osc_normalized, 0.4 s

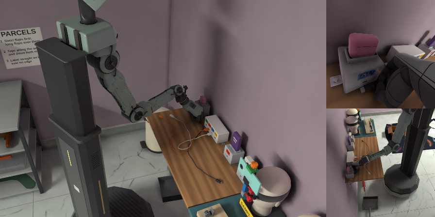R 669 -142 -3, 26 3 -96, 18 -98 2, 0, tips 23 43 128, 26 62 131, 8 52 88, -13 48 78. Base. Camera -644 -1002 1244, 60 53 -60, 67 -74 2

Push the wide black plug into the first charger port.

[0.000, 0.000, 0.000, 0.000, 0.000, 0.000, 1.00, 0.000, 0.017, -0.009, 0.000, -0.013, -0.008, 0.000, 0.001, -0.020, 0.000, 0.000, -0.023, 0.000, 0.000, 0.000]
